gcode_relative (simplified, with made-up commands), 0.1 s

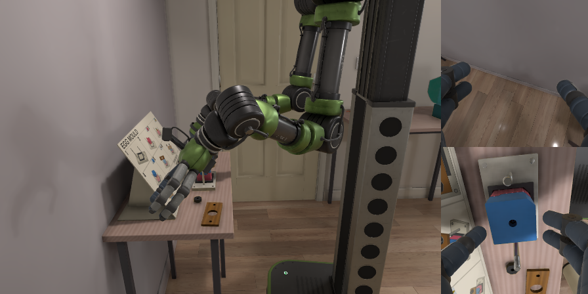R 502 -22 908, -2 0 -100, -99 -15 2, 61, tips 0 -40 145, 12 38 146, -12 38 146. L 454 578 1065, 56 51 -65, 44 -85 -29, 94, tips 0 56 146, 12 -55 147, -12 -55 147. Camera 243 1057 1362, 16 -92 -35, -99 -16 -4

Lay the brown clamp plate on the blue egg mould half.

T1 G91 G1 X-8.1 Y-0.8 Z12.1 A2.2 B2.4 C-6.5 S53.9
T1 M100 (index) 0.0 0.9 0.0
T1 M100 (middle) 0.0 0.9 0.0
T2 G91 G1 X-2.1 Y-21.2 Z-12.8 A-1.3 B1.2 C-1.4 S74.3
T2 M100 (thumb) 0.0 -3.5 0.0
T2 M100 (index) 0.0 3.5 0.0
T2 M100 (middle) 0.0 3.5 0.0
